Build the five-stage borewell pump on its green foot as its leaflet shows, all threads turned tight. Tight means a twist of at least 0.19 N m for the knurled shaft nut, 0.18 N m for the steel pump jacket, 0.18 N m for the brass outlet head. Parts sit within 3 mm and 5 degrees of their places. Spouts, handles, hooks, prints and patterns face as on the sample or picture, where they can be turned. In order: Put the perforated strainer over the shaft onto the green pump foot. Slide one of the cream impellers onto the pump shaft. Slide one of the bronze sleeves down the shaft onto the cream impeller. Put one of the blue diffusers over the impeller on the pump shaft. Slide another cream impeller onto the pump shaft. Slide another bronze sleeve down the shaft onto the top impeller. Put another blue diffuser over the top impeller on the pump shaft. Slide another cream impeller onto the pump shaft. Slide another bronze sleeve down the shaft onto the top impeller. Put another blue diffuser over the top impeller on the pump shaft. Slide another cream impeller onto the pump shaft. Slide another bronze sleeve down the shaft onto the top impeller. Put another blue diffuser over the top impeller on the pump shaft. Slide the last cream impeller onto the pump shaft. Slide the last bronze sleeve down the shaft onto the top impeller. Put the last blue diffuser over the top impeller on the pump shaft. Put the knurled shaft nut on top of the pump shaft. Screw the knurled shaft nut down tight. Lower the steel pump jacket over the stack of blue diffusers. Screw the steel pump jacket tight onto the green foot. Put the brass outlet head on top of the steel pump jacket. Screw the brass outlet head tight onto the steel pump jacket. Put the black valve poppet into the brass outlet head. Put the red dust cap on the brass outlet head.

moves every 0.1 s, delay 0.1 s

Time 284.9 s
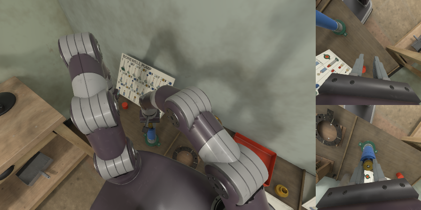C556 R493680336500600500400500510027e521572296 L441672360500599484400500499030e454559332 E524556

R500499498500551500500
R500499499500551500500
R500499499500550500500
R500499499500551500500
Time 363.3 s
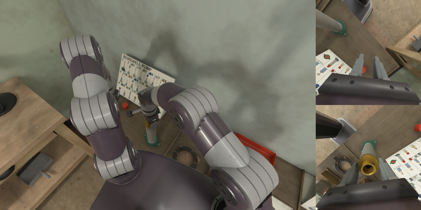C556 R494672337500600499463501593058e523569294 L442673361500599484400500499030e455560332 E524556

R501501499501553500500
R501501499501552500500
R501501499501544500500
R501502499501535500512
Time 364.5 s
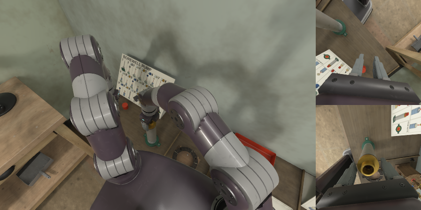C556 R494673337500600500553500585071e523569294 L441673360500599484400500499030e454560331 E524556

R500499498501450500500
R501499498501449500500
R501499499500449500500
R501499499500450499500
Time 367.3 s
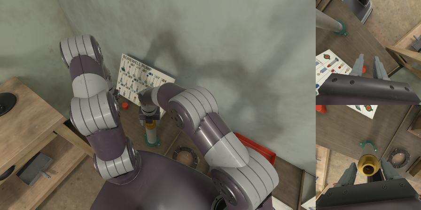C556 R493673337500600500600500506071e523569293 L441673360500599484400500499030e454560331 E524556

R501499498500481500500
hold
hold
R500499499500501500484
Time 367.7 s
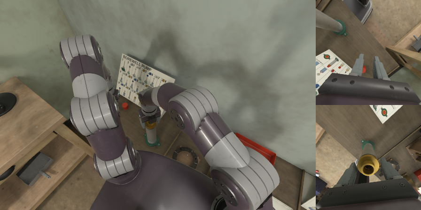C556 R494673337500600500593500537070e523569293 L441673360500599484400500499030e454560331 E524556

hold
hold
hold
R501499499500502500495
R501499499500513500500
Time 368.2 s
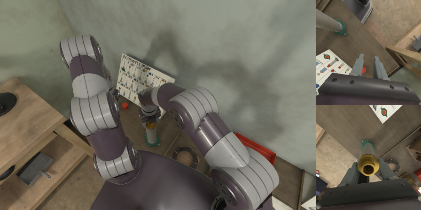C556 R493673337500600500593500536059e523569293 L441673361500599484400500499030e454560332 E524556

R501499499500526500500
R501499499500538500500
R501499498500546500500
R501499498500550500500
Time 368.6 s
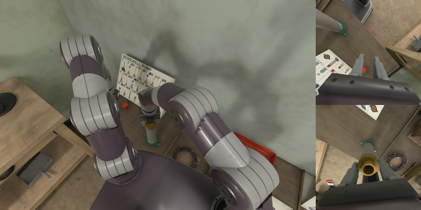C556 R494673337500600500600500502059e523569294 L441673361500599484400500499030e455560332 E524556

R500499498500551500500
R500499499500551500500
R500499499500551501500
R500499499500550501500
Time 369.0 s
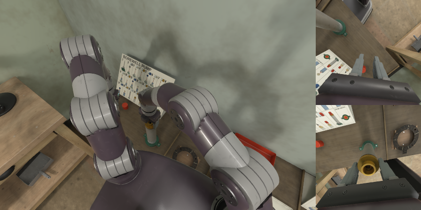C556 R494673336500600500573500432059e523569293 L441673360500599484400500499030e454560331 E524556

R500499499500551501500
R500499499501551501500
R500499499501552501500
R500499499501551501500
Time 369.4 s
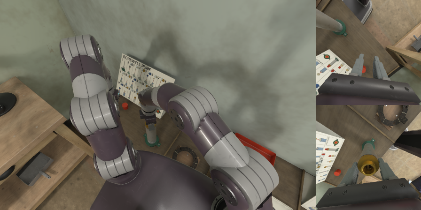C556 R494673336500600500506500400059e523569293 L441673361500599484400500499030e454560332 E524556

R500499499501551501500
R500499499501551500500
R500499499501551500500
R500499499501550500500
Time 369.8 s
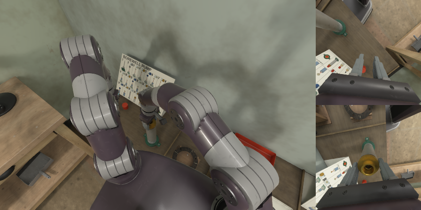C556 R494673336500600499435500424059e523569294 L441673360500599484400500499030e454560332 E524556

R500499499501551500500
R500499500501551500500
R501499500501550500500
R501499500501550500500
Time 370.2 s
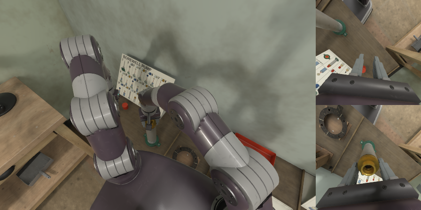C556 R493673336500600499400500491059e523569294 L441673361500599484400500499030e454560332 E524556

R501499500501551500500
R501499499501551500500
R501499499501551500500
R501499499501551500500
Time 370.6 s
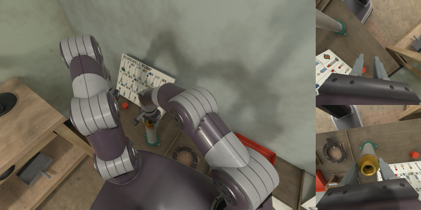C556 R494673336500600500422500562059e523569294 L441673361500599484400500499030e455560332 E524556

R501499499501551500500
R501499499501550500500
R501499499501550500500
R501499499501550500500
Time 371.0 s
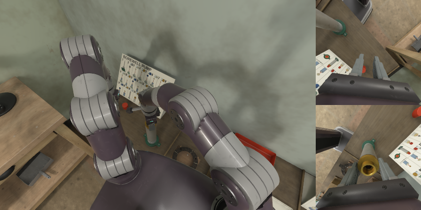C556 R494673336500600500487500599059e523569293 L442673360500599484400500499030e455560331 E524556

R501499499501550500500
R501499499501542500500
R501499499500533500512
R501499499500518500500
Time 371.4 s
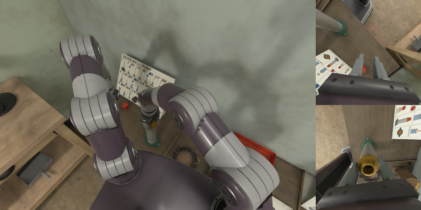C556 R494673336500600500555500584059e523569293 L442673360500599484400500499030e455560331 E524556

R501499498501506500500
R501499498501501500500
R501500498500498500500
R501500499500487500500
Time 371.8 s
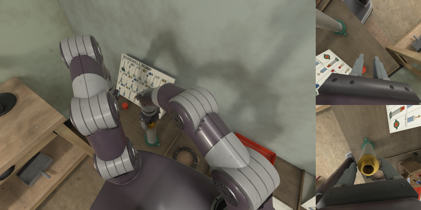C556 R494673336500600500568500573071e523569293 L441673360500599484400500499030e454560331 E524556

R500499499500474500500
R500499499500462500500
R501499498500453500500
R501499498500450500500
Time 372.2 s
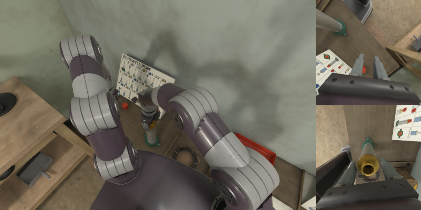C556 R494673336500600500538500592071e523569293 L441673360500599484400500499030e454560331 E524556

R500499499500449500500
R500499499500448500500
R501499499501449500500
R501499499501450500500
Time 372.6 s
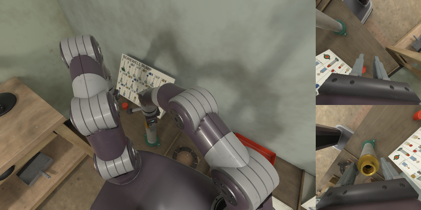C556 R494673336500600500463500593071e523569294 L441673360500599484400500499030e454560331 E524556

R501499498500449499500
R501499498500449499500
R500499498500449500500
R500499499500449500500
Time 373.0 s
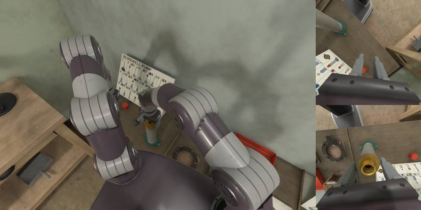C556 R494673336500600500409500542071e523569293 L441673360500599484400500499030e454560331 E524556

R501500499500449500500
R501500499500448499500
R501499498500450499500
R500498498500450500500
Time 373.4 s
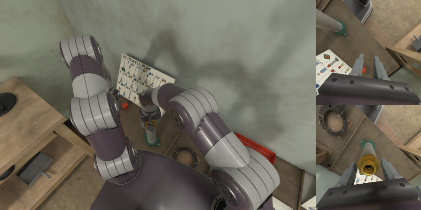C556 R494673337500600500406500467071e523569293 L441673360500599484400500499030e454560331 E524556

R500499499500449500500
R501499499500449500500
R501499499500449500500
R501499499501449500500
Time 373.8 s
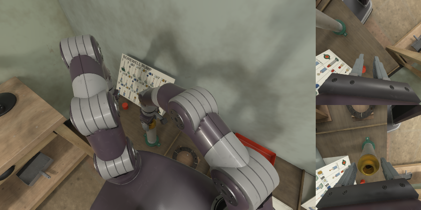C556 R494673336500600500455500411071e523569294 L441673360500599484400500499030e455560331 E524556

R500499498501449500500
R500499498500450499500
R501499498500450499500
R501499499500449500500
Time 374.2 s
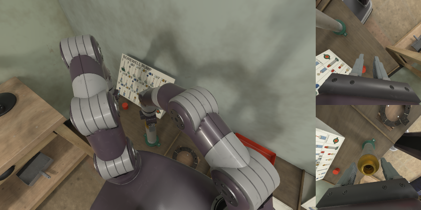C556 R494673336500600500529500404071e523569293 L441673360500599484400500499030e454560331 E524556

R501499499500449500500
R500500499500449500500
R500499499501448500500
R500499499501449500500
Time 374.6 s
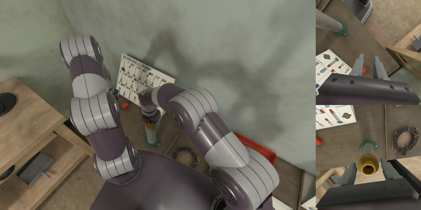C556 R494673336500600500587500451071e523569294 L441673360500599484400500499030e454560331 E524556

R501499498500451500500
R501499498500458500500
R501499499500468500500
R501499499500481500500
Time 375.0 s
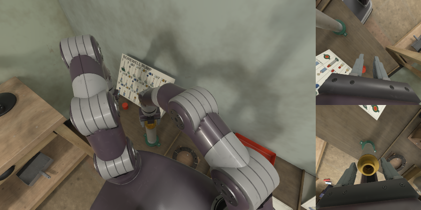C556 R494673336500600500598500520071e523569293 L441673360500599484400500499030e455560331 E524556

hold
hold
hold
R500499498500500500484
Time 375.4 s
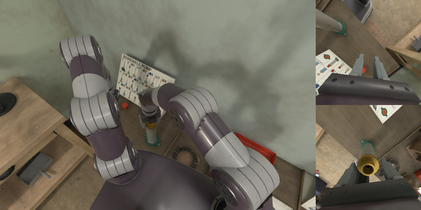C556 R494673337500600500593500537071e523569293 L441673360500599484400500499030e454560331 E524556

hold
hold
hold
R501499499500507500500
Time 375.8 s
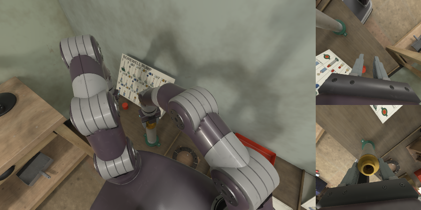C556 R494673336500600500593500537058e523569293 L441673360500599484400500499030e455560331 E524556

R501499499500520500496
R501499499500533500500
R501500499500543500500
R501500499500548500500
